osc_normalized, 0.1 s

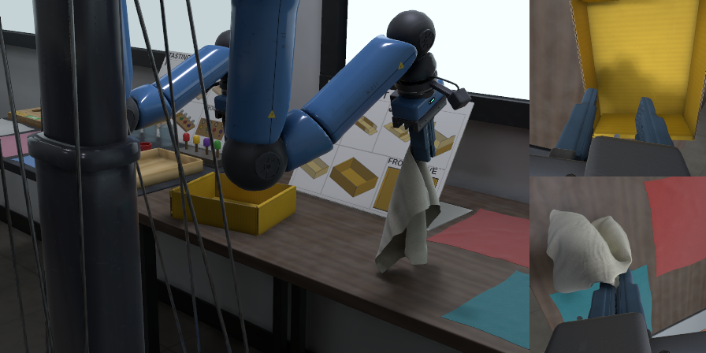R 375 -293 242, 37 3 -93, 93 0 37, 6. L 410 192 160, 11 -1 -99, -99 1 -11, 40. Base. Camera -687 -894 553, 70 65 -29, 68 -73 1

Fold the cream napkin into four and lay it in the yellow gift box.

[0.002, 0.059, -0.063, -0.013, 0.041, -0.003, 1.00, -0.002, 0.001, -0.001, 0.000, 0.000, 0.000, 0.14, 0.000, 0.000, 0.000]
